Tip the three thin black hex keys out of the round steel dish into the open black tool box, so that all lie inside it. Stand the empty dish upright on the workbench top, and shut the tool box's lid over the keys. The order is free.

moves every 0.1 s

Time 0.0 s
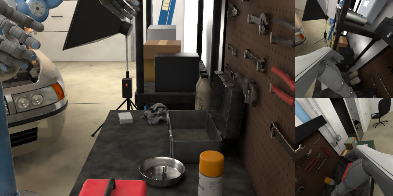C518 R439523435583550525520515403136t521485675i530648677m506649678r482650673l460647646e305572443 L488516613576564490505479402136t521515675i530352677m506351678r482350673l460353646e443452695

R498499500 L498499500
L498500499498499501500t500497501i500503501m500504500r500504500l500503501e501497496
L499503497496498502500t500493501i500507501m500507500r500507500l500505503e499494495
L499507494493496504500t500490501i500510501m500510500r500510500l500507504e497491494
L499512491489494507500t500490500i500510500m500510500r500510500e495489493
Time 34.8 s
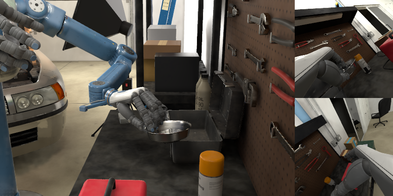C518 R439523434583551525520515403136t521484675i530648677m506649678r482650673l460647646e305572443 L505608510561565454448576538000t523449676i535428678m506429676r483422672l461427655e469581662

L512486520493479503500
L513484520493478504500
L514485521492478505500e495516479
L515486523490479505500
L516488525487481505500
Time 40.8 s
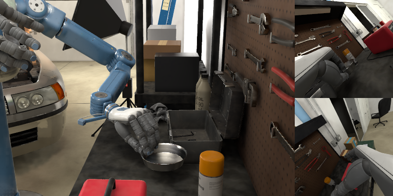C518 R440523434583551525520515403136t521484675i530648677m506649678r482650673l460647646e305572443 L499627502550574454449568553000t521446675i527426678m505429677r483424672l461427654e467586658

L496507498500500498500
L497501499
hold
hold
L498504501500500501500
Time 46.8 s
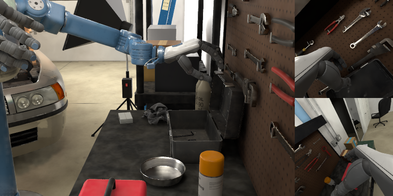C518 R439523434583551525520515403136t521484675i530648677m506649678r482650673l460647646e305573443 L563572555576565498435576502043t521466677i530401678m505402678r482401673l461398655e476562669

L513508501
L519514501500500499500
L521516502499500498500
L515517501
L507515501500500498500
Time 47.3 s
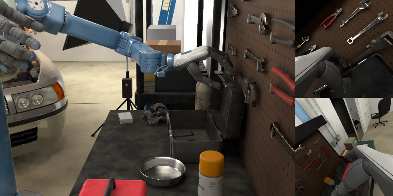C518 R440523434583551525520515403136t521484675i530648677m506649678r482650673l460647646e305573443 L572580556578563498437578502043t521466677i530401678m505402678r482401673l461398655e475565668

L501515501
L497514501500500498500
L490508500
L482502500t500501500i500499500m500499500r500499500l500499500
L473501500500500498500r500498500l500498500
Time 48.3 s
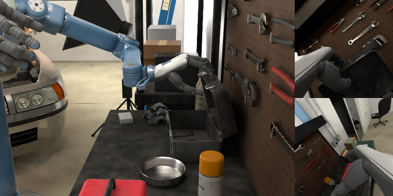C518 R439523435583551525520515403136t521484675i530648677m506649678r482650673l460647646e305573443 L553585556584554498446584501052t521469677i530396678m506394678r482397673l461394655e472569671

L467514499500500495500t500504500i500498500m500501499r500496500l500496500
L468514500500500495500i500500499m501503499r500498500l500498500
L470511500500500495500t501505500i500496500m501500499r500495500l500495500
L472505501500500494500t501502500i500498500m500502499r500499500l500499500
L476500501500500494500t500504500i500495501m500497501r500496500l500496500
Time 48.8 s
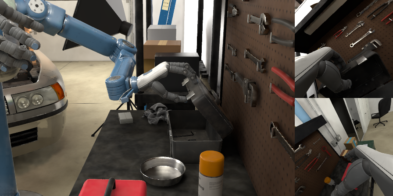C518 R439523434583551525520515403136t521484675i530648677m506649678r482650673l460647646e305573443 L538590556589545498455590501060t521474677i530393678m506394677r482392673l461389655e469576671

L479499501500500494500t500507500i500493501m500493501r500494500l500494500
L483502501500500495500t500505499i500493500m500492501r500493500l500493500
L485508501t500499500i500500499m500499501r500499500l499500500
L488513501t500499499i500499499m500498500r500499500l500499500e498507495
L490516500500500501500t500499500i500498500m500498500r500498500l500498500
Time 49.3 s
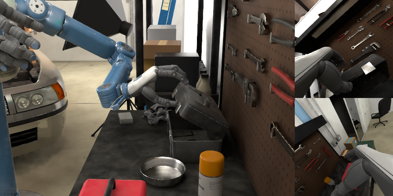C518 R439523435583551525520515403136t521484675i530648677m506649678r482650673l460647646e305573443 L531594556592539497461592501073t521482677i530388677m506388678r482387673l461384655e467579671

L493520500500500504500t500501500
L495522500500500506500
L498522500501500508500t500498500
L499520500501500509500
L498517500500500508500t500496500
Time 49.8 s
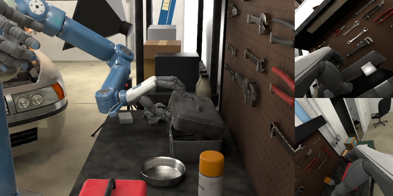C518 R439523435583551525520515403136t521484675i530648677m506649678r482650673l460647646e305573443 L529606556587548498452588501079t521486677i530385678m506385678r482384673l461381655e465582670

L495513500500500505500
L492509501500500503500t500495500
L490506501500500503500t500495500
L489505500t500495500
L490506500
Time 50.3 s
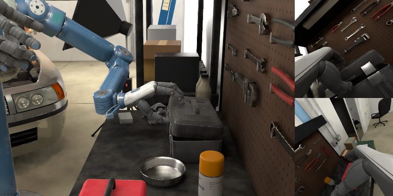C518 R439523435583551525520515403136t521484675i530648677m506649678r482650673l460647646e305573443 L526612556584554497446584501074t521481677i530385678m506385678r482384673l461381655e464584670

L491508500501500501500
L492507500
L491507499500500502500t500501500
L490507499500500503500t500502500e499503495
L492507499500500503500
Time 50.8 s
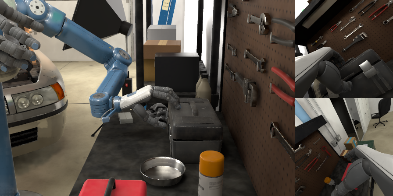C518 R439523434583551525520515403136t521484675i530648677m506649678r482650673l460647646e305573443 L521617556583556498444583501075t521481677i530385678m506385678r482384673l461381655e462587670

L495508500500500503500t500502500
L496510500500500503500
L497510500501500503500
Lm499503500
Li500505501
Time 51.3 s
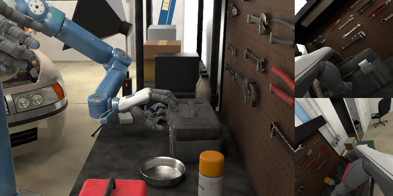C518 R439523435583550525520515403136t521484675i530648677m506649678r482650673l460647646e305572443 L520619556581558498442581502081t521483677i530380678m506380678r482383673l461381655e462587669

L500506500500500502500m500506500
Li500507500m500507499
L500504501t500504500i500504500m500504499r500497500l500496500
L498498501t500508500i500499500m500500499r500492500l500492500
L496489501t500510500i500495500m500495500r500488500l501495500
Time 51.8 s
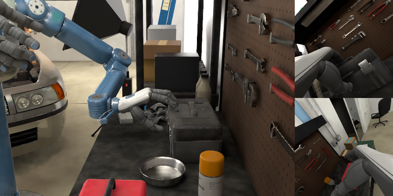C518 R439523434583551525520515403136t521484675i530648677m506649678r482650673l460647646e305573443 L519619556581559498441581501085t521486677i530380678m505380678r482379673l461376655e462587669

L493476501t500508500i500493500m500494500r500492500l501498500
L489464501500500501500t501500500i500498500m500498500r500501500l499500500
L484459501500500501500t500501500i500498500m500497500r500501500l499496499
L481457500500500502500t500504500i500496500m500495500r500497500l499493498e498504498
L477457500500500502500t500507500i500493500m500492500r500493500l499490497e488519497
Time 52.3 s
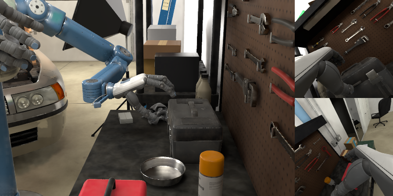C518 R439523435583551525520515403136t521484675i530648677m506649678r482650673l460647646e305573443 L514603556579561497439579502099t521494677i530374678m505373678r482373673l461372654e463585671

L474458500500499502500t500506500e480531493
L475461501500499501500e477534489
L478465501500499501500e478532486
L484475501e483526487
L489483501500500500500e488518489
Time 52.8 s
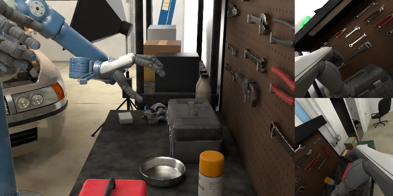C518 R439523435583551525520515403136t521484675i530648677m506649678r482650673l460647646e305573443 L502585556576564498436576502110t521500677i530368678m505368678r482367673l461367653e454598667

L494492501
hold
hold
hold
hold
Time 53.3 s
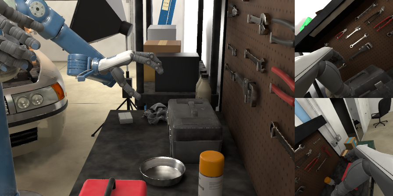C518 R439523435583551525520515403136t521484675i530648677m506649678r482650673l460647646e306573443 L501583556576564498436577502110t521500677i530368678m505368678r482367673l461367653e452600666

hold
hold
hold
hold
hold
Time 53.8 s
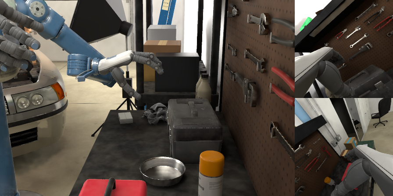C518 R439523434583551525520515403136t521484675i530648677m506649678r482650673l460647646e306573443 L501583556577564498436577502110t521500677i530368678m505368678r482367673l461367653e452600666

hold
hold
hold
hold
hold
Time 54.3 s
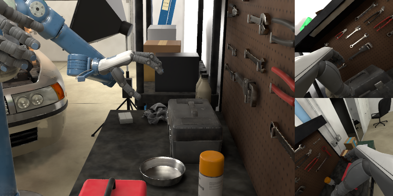C518 R439523434583551525520515403136t521484675i530648677m506649678r482650673l460647646e306573443 L501584556577564498436577502110t521500677i530368678m505368678r482367673l461367653e452600666

done
